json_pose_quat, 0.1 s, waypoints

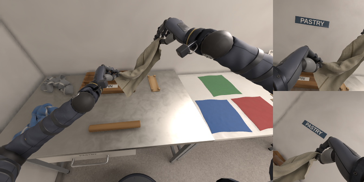R 591 -145 1311, 67 36 -64, 56 31 77, 0, tips 17 38 125, 21 52 126, 8 48 126, -13 47 122, -28 49 109. L 568 46 1165, 58 -66 -47, -79 -32 -53, 0, tips 14 -40 125, 22 -50 126, 4 -50 125, -12 -47 121, -28 -49 109. Base. Head -6 46. Camera 131 -8 1481, 69 -7 -72, -10 -100 0
{"right": {"position": [0.591, -0.145, 1.311], "rotation": [0.218, 0.463, 0.779, 0.362], "gripper": 0.000, "thumb": [0.017, 0.038, 0.125], "index": [0.021, 0.052, 0.126], "middle": [0.008, 0.048, 0.126], "ring": [-0.013, 0.047, 0.122], "little": [-0.028, 0.049, 0.109]}, "left": {"position": [0.568, 0.046, 1.165], "rotation": [0.054, 0.632, -0.580, 0.512], "gripper": 0.000, "thumb": [0.014, -0.040, 0.125], "index": [0.022, -0.050, 0.126], "middle": [0.004, -0.050, 0.125], "ring": [-0.012, -0.047, 0.121], "little": [-0.028, -0.049, 0.109]}, "base": [0.000, 0.000, 0.000], "head": [-0.099, 0.801]}

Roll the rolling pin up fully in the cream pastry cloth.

{"right": {"position": [0.591, -0.145, 1.307], "rotation": [0.214, 0.469, 0.781, 0.354], "gripper": 0.001, "thumb": [0.019, 0.069, 0.110], "index": [0.019, 0.033, 0.118], "middle": [0.005, 0.039, 0.121], "ring": [-0.013, 0.048, 0.121]}, "left": {"position": [0.573, 0.065, 1.187], "rotation": [0.012, 0.616, -0.618, 0.487], "thumb": [0.018, -0.071, 0.109], "index": [0.019, -0.032, 0.118], "middle": [0.005, -0.040, 0.120]}, "head": [-0.100, 0.803]}
